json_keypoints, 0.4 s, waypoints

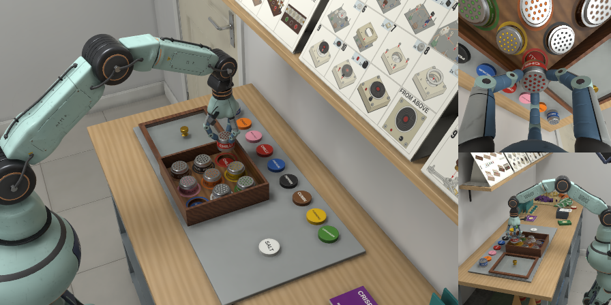R 618 122 993, 1 1 -100, -26 96 1, 43, tips 0 -30 146, 25 15 146, -25 15 146. Base. Camera 123 -1206 2052, 28 73 -62, 92 -39 -5
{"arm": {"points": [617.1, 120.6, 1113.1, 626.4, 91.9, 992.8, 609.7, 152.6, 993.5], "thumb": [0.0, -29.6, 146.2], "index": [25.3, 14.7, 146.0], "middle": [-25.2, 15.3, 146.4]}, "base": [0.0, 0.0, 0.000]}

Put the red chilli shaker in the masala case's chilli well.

{"arm": {"points": [616.1, 120.7, 1083.5, 623.3, 98.8, 963.3, 610.8, 145.0, 963.7], "thumb": [0.0, -15.7, 141.2], "index": [5.8, 6.1, 138.0], "middle": [-5.8, 3.5, 137.5]}, "base": [0.0, -0.3, 0.000]}
